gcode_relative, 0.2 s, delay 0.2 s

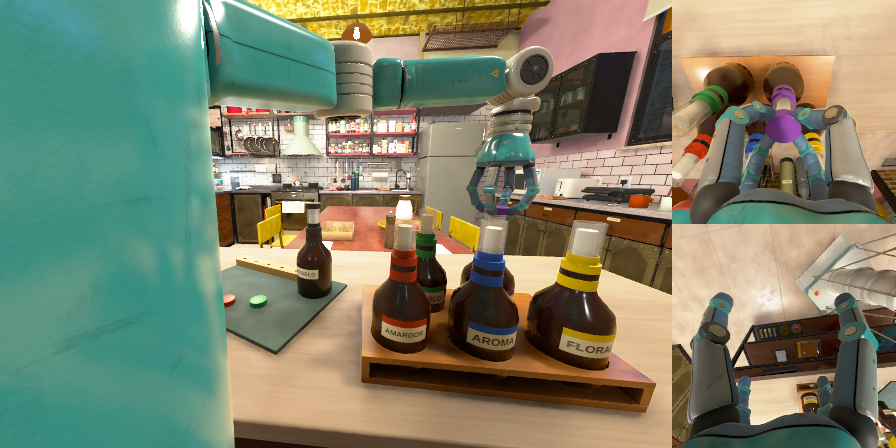R 306 -297 304, 0 0 -100, 0 100 0, 126, tips 0 -73 123, 72 0 123, 0 72 123, -72 0 123. L 591 278 241, 0 0 -100, 99 11 0, 30, tips 0 21 121, 22 0 121, 0 -22 122, -22 0 121. Base. Head 59 12. Camera 125 80 295, 51 84 -20, 86 -52 0

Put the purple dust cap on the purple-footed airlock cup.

T2 G91 G1 X-0.4 Y0.0 Z-7.3 A0.0 B0.0 C0.0 S15.2
